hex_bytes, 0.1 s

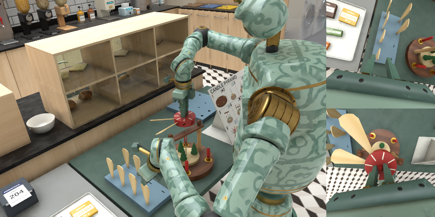R 47 586 1026, 0 100 0, 47 0 88, 17. L -103 688 754, -32 86 39, 69 -7 72, 30. Base. Camera 853, -3 48 88, 100 7 0

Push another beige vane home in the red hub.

800800800800800800FFF7E87F582C8147F7823B9A800800800
